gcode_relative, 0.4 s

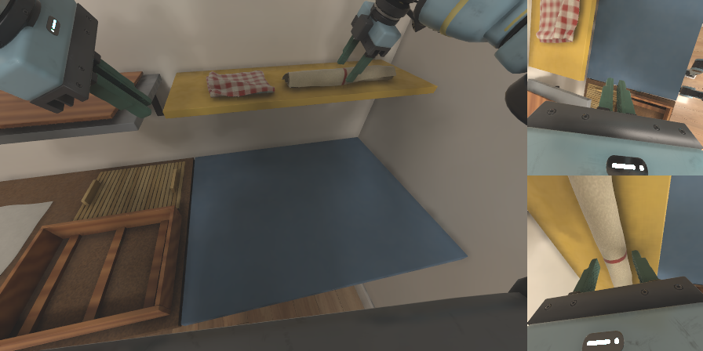R 707 -289 382, 35 20 -92, -92 -10 -37, 58. L 454 148 422, 43 -33 -84, -90 -8 -43, 8. Base. Head -6 47. Camera 176 -8 549, 68 -7 -73, -10 -100 0

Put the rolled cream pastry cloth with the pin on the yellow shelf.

T1 G91 G1 X-56.1 Y-6.7 Z35.6 A-0.1 B0.5 C0.0 S57.8
T2 G91 G1 X0.0 Y0.0 Z0.0 A0.0 B0.0 C0.0 S9.2
